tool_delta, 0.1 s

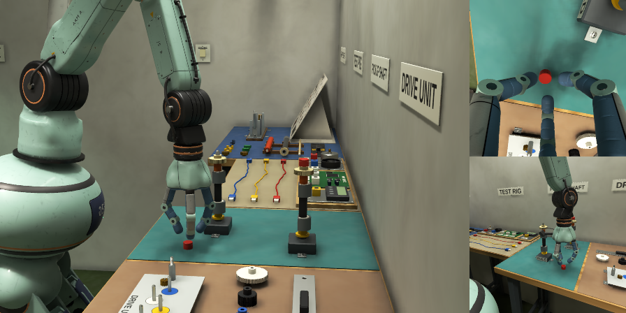R -95 386 1121, 0 100 -1, 93 0 -38, 32, tips 0 -24 147, 21 12 146, -21 12 146. Base. Camera 1230, 0 20 98, 100 0 0

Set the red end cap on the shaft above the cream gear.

R499499501500500500501t500499500i500500500m500500500 B500500500
